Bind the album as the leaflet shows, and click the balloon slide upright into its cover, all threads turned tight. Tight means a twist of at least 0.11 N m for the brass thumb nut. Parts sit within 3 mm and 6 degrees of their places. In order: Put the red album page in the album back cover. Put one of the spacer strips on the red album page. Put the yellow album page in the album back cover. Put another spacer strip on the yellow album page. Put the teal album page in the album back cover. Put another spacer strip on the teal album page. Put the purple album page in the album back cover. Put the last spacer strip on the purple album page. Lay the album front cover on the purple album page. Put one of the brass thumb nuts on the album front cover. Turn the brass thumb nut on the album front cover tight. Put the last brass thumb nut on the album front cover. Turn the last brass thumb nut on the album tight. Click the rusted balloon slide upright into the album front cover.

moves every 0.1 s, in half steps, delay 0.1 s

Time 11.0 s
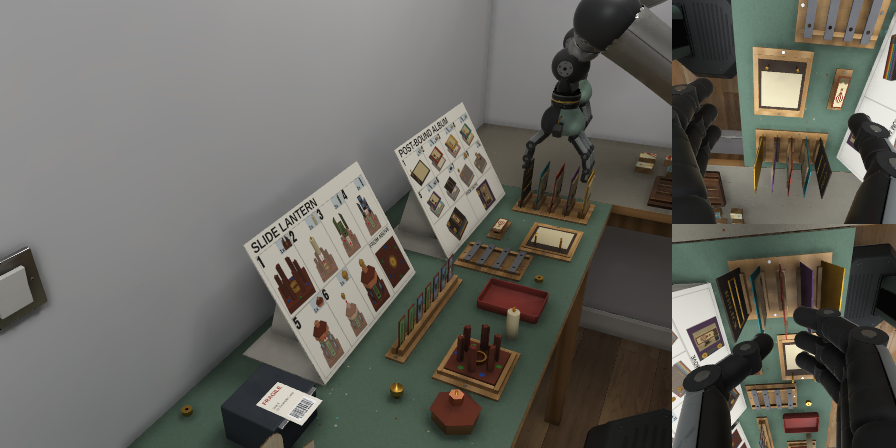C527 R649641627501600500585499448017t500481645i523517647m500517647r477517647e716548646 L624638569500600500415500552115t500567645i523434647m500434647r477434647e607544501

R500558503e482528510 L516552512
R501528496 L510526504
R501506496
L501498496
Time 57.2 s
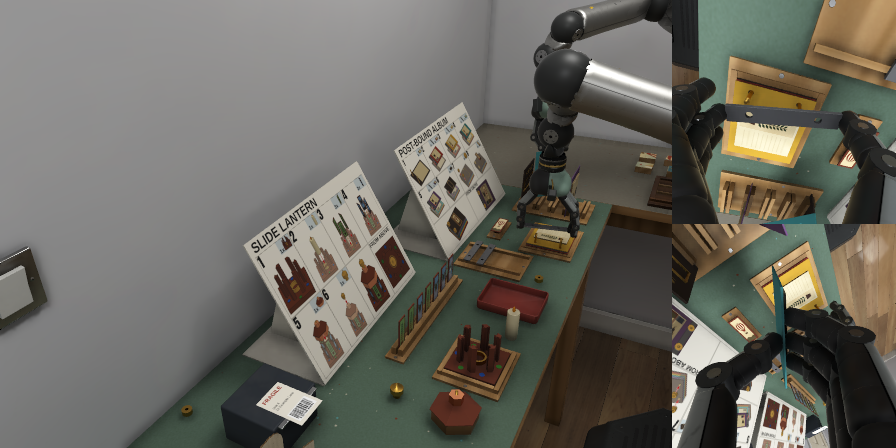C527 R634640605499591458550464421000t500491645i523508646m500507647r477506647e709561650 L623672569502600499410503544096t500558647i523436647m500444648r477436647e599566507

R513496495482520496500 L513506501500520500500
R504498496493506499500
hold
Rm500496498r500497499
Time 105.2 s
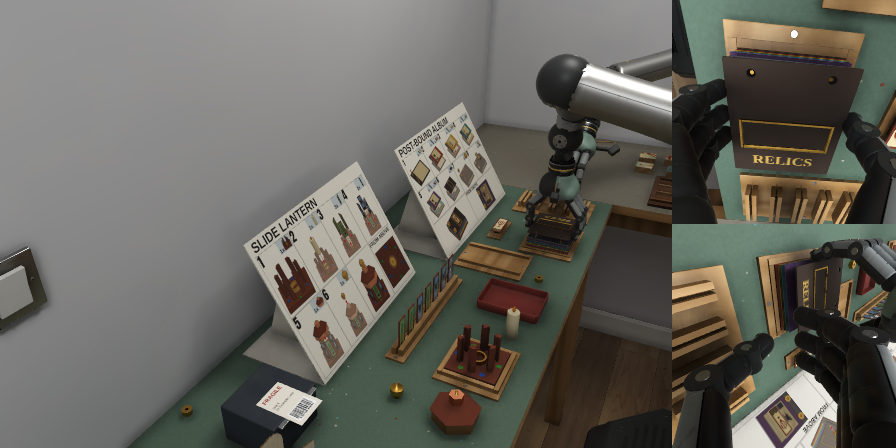C527 R649666607463571440463429440017t500482645i523517646m500517647r477517647e749595659 L630678577501600499414502551096t500560645i523447647m500447646r477446647e603571518

L503516497
L500510497
hold
hold
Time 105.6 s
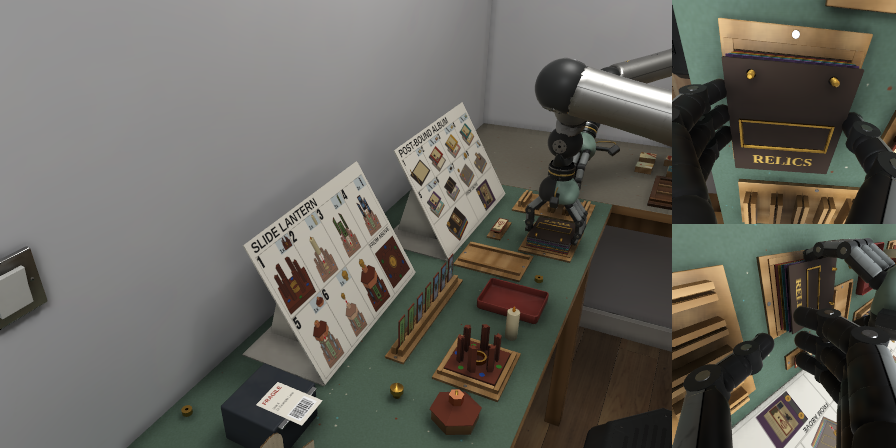C527 R649666607463571440463429440017t500482645i523517646m500517647r477517647e749595659 L630681577501600499414501551096t500560645i523447647m500447646r477446647e602573518

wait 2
Lt500495501i500503500m500503500r500502500
L500496497t500499500i500500501m500500501r500500501
Lt500501500i500499500m500499500r500499500
L501494499
Lt500501500i500499500m500499500r500499500
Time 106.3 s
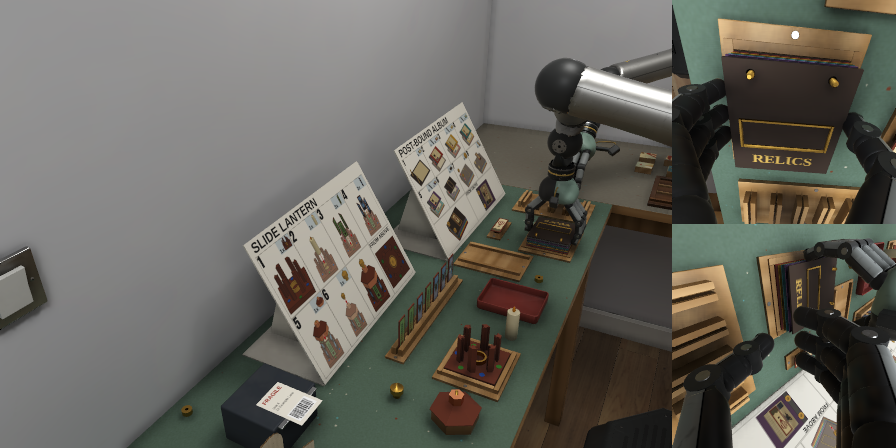C527 R649666607463571440463429440017t500482645i523517646m500517647r477517647e749595659 L630681577501600499414502551098t500561645i523445647m500445647r477445647e602573518

L501492499t500501500
L500482497t500505500i500495500m500495500r500495500
L500468497i500493500m500493500r500494500
L500464497t500502500m500494500
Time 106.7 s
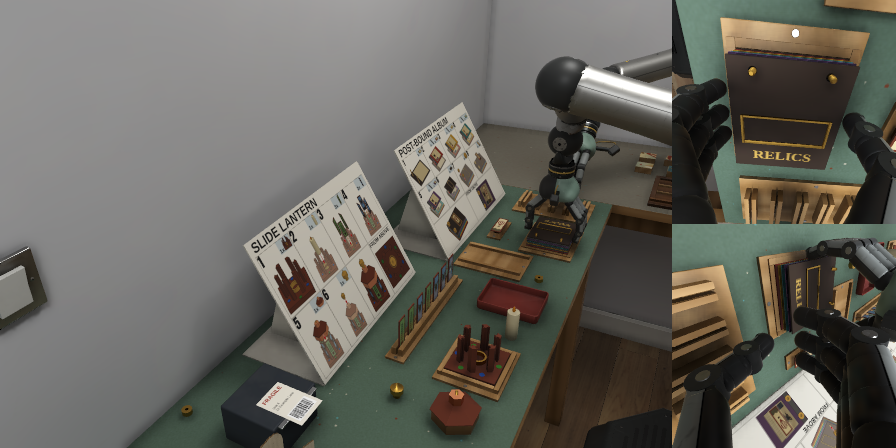C527 R649666607463571440463429440017t500482645i523517646m500517647r477517647e749595659 L630678577501600499414501551104t500564645i523443647m500443647r477442647e602570517

L503466497t500499500
L503480497
L500492497
hold
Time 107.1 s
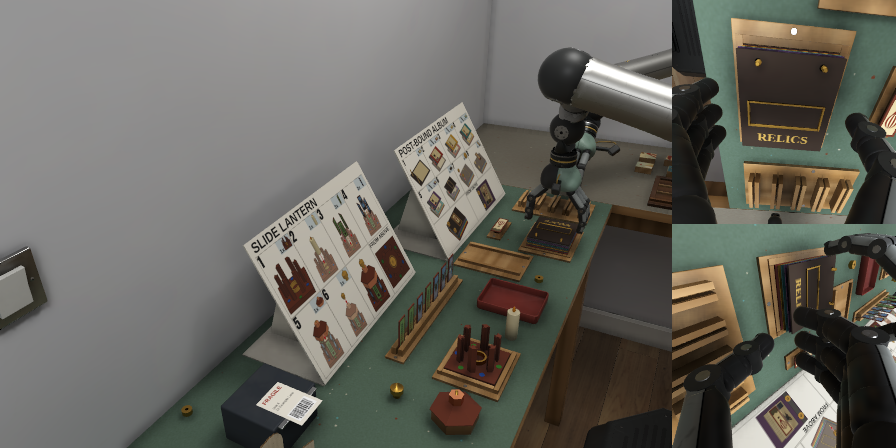C527 R649666607463571440463429440017t500482645i523517646m500517647r477517647e749595659 L630672577501600499414501551108t500564645i523438647m500438647r477439647e603568516

hold
L497494489500494500500t500496500i500501500m500501500r500501500
L491488478500486500500t500493500i500504500m500505500r500504500
L484486465500474500500t500490500i500508500m500508500r500508500e484490465
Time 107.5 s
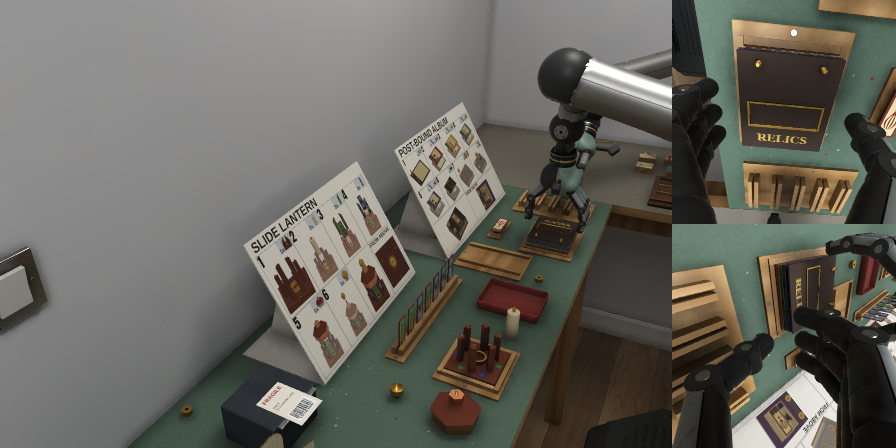C527 R649666607463571440463429440017t500482645i523517646m500517647r477517647e749595659 L629672576501600499412502548106t500562645i523439647m500438647r477439647e601567514

Re494494503 L479486452500464500500t500489500i500510500m500511500r500510500
L473486444500456500500i500511500m500511500r500511500
L473486441501454499500t500494500i500511500m500511500r500511500
L473486441500454497500t500495500i500511500m500511500r500511500
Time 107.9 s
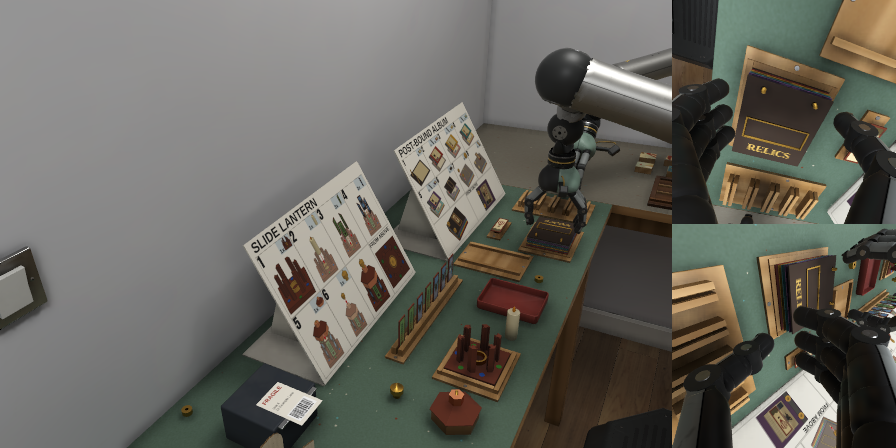C527 R649666607463571440463429440017t500482645i523517646m500517647r477517647e749594659 L624669566502600500402501521084t500552645i523450647m500450647r477450647e596566501

L473486441499454499500t500494500i500511500m500512500r500512500
L472486440500454500500t500493500i500512500m500512500r500512500
L472486440500454500500t500492500i500512500m500512500r500512500
L472486440499452499500t500491500i500512500m500512500r500512500e489498434
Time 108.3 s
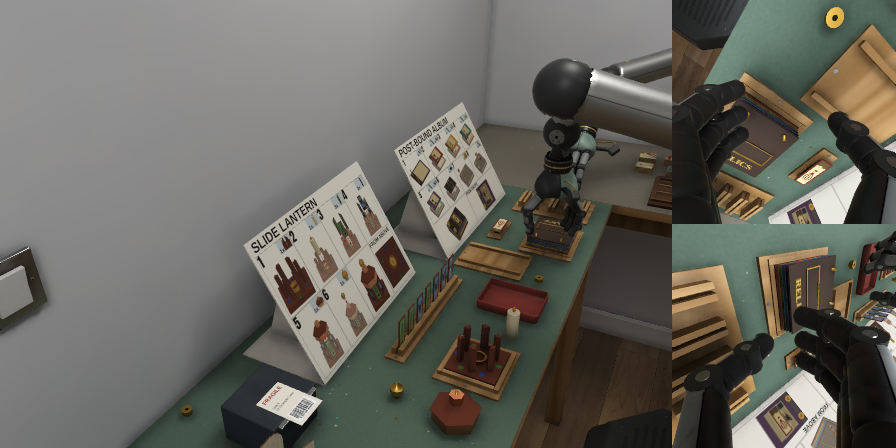C527 R649666607463571440463429440017t500482645i523517646m500517647r477517647e749594659 L618666553502600501401502487065t500546645i523463647m500464647r477464647e592567486

L473486441499452499500t500491500i500512500m500512500r500512500e491498434
L473486441500454500500t500490500i500506500m500505500r500505500e494498431
L475492443500456500500t500489500i500506500m500505500r500505500e499494435
L479518455500466500500t500488500e499504458
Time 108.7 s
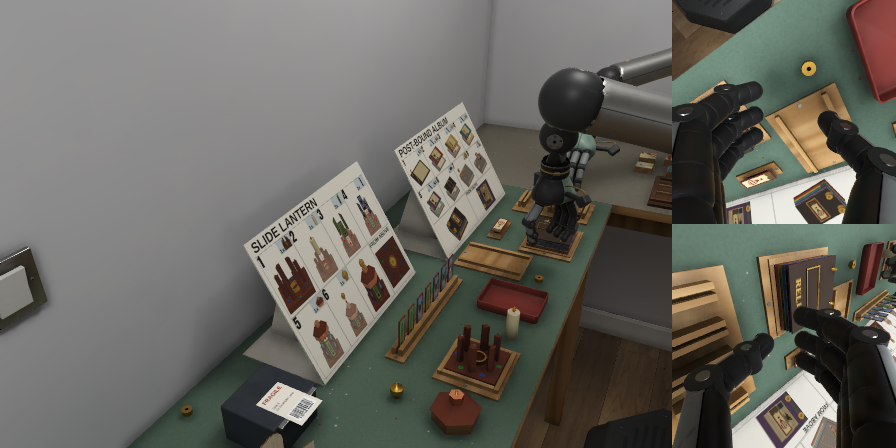C527 R649666607463571440463429440017t500482645i523517646m500517647r477517647e749594659 L612663541503600502412503453044t500537645i523475647m500475647r477475647e591566471

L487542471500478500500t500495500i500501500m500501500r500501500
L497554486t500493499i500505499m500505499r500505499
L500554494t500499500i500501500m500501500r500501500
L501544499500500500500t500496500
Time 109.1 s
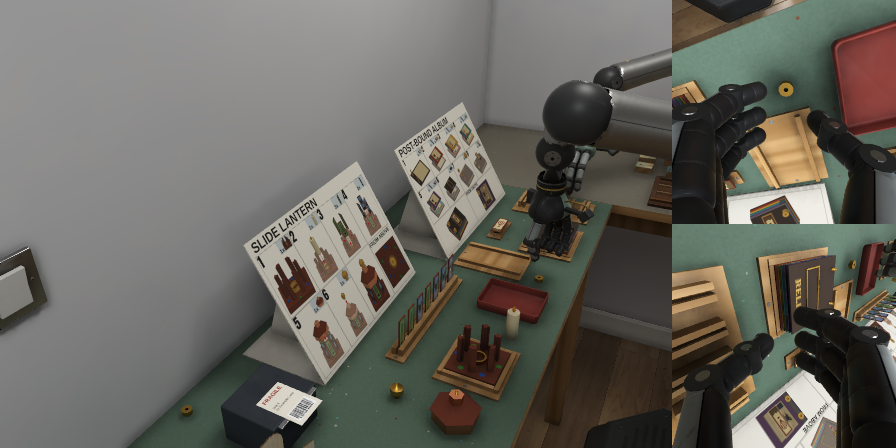C527 R649666607463571440463429440017t500482645i523517646m500517647r477517647e749594659 L609672535503600502419503441032t500528645i523478647m500478646r477478647e589572469

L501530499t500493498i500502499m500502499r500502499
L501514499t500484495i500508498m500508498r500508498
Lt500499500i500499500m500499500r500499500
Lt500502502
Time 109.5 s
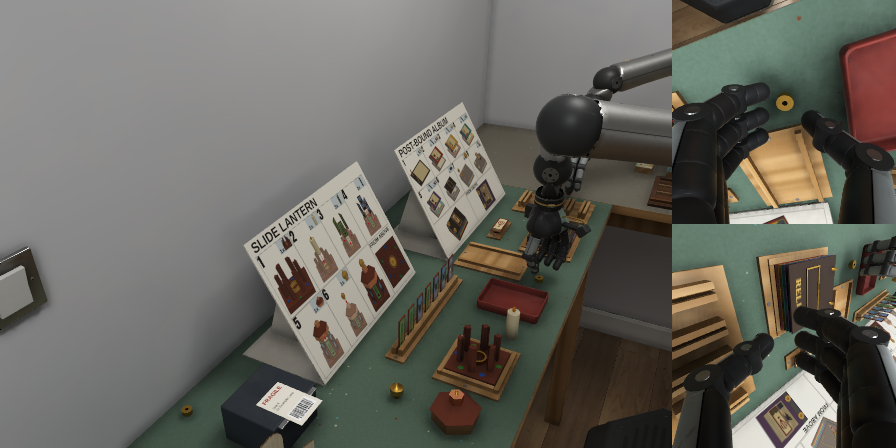C527 R649666607463571440463429440017t500482645i523517646m500517647r477517647e749594659 L609678536503600502419503441019t500519642i523482646m500482645r477482645e589575470

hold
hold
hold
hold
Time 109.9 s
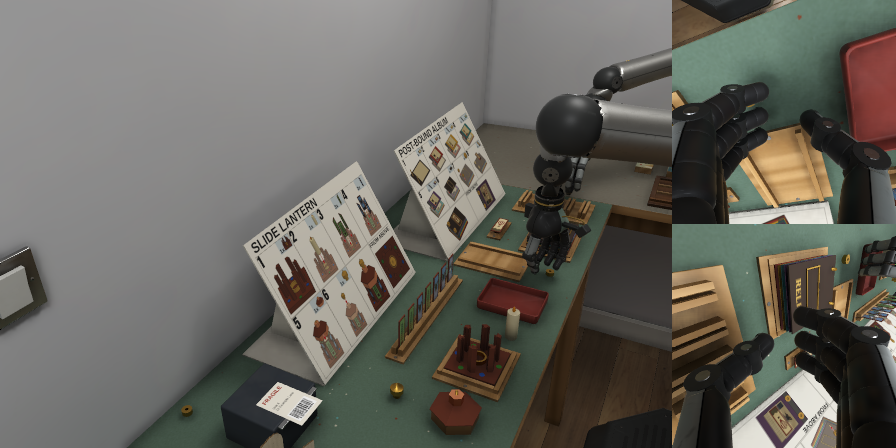C527 R649666607463571440463429440017t500482645i523517646m500517647r477517647e749594659 L609678536503600502419503441028t500524645i523478646m500478646r477478646e589575470

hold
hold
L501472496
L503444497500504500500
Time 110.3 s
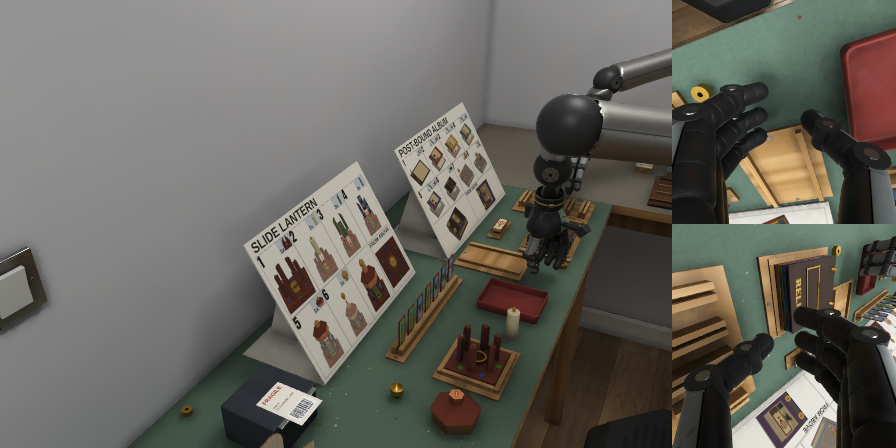C527 R649666607463571440463429440017t500482645i523517646m500517647r477517647e749594659 L609678536503600502419503441028t500524645i523478647m500478646r477478646e589574470

L509430505500520500500e510452498
L519434512500542500500
L529458522500570500500
L539484529500594500500
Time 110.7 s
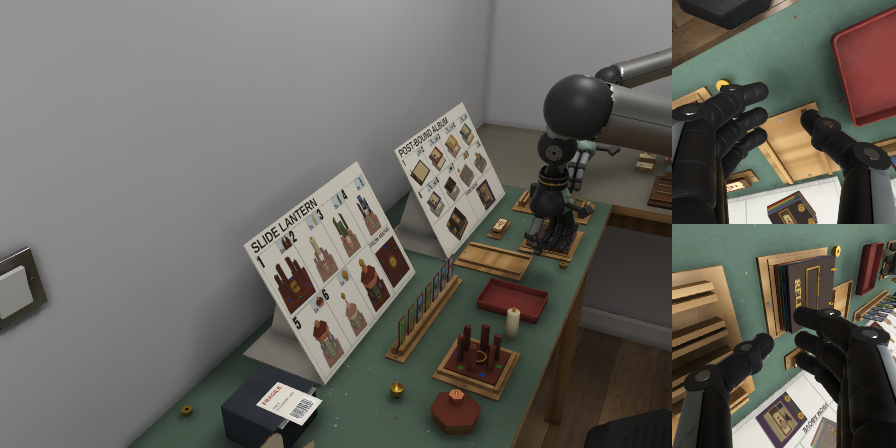C527 R649666607463571440463429440017t500482645i523517646m500517647r477517647e749594659 L612664537503600502408503460028t500524645i523478647m500478646r477478646e591565472

L543498533500604500500e511480566
L546500533500606500500e514480569
L545498532500606500500e516482565
L542504529500600500500e516488562
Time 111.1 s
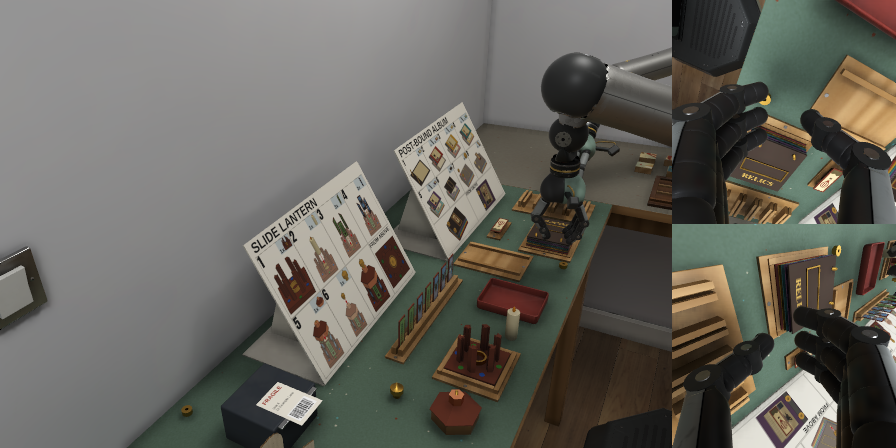C527 R649666607463571440463429440017t500482645i523517646m500517647r477517647e749594659 L621663545503600499407503536028t500524645i523478647m500478646r477478646e594560485

L532532522500576500500e508508555
L521560512501548499500e498532542
L509566503501520499500
L501558499
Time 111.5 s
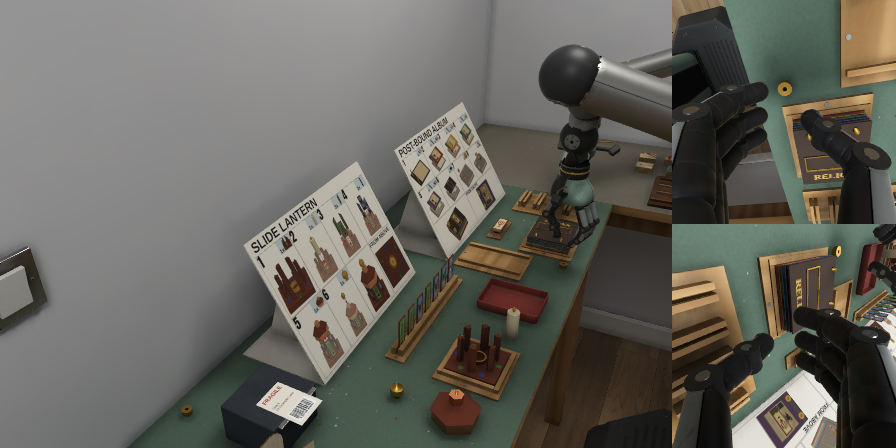C527 R649666607463571440463429440017t500482645i523517646m500517647r477517647e749594659 L627672550502600497435504576028t500524645i523478647m500478646r477478646e594565495

L501534496500500500500
L501510499
hold
hold
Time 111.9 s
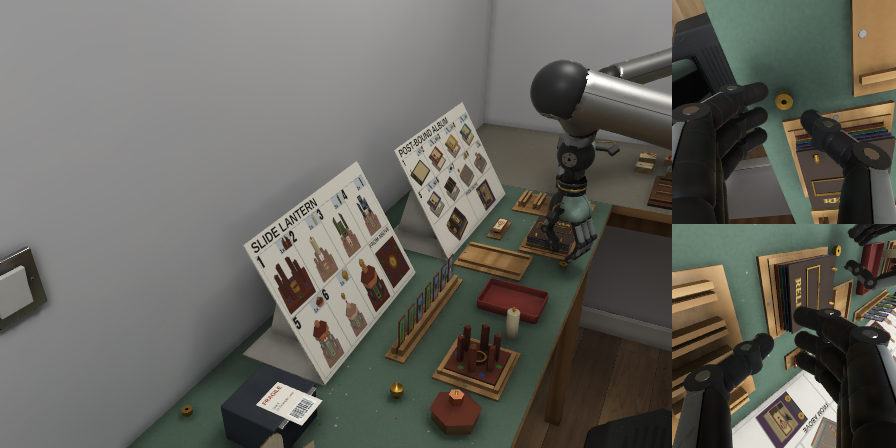C527 R649666607463571440463429440017t500482645i523517646m500517647r477517647e749594659 L627678550502600497435504576028t500524645i523478647m500478646r477478646e594568497

L501516496
L503534494
L503540497
L501532499
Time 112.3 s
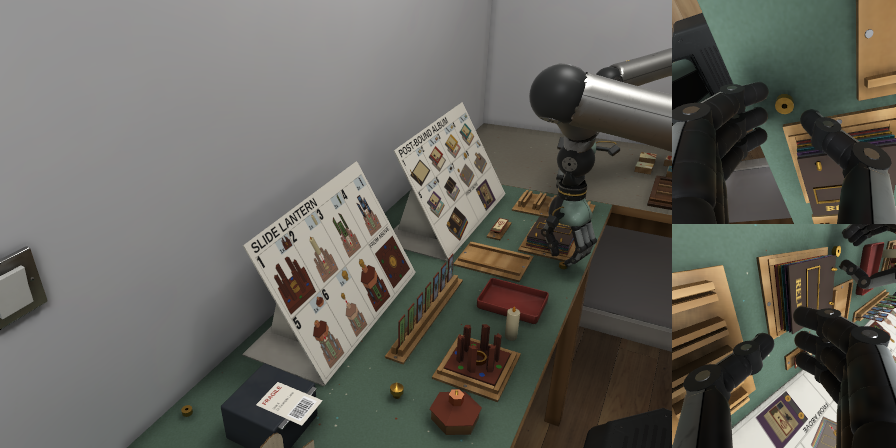C527 R649666607463571440463429440017t500482645i523517646m500517647r477517647e749594659 L627683549503600497435504576028t500524645i523478647m500478646r477478646e593573498

L500518497
L501504496
Lt500501500
hold
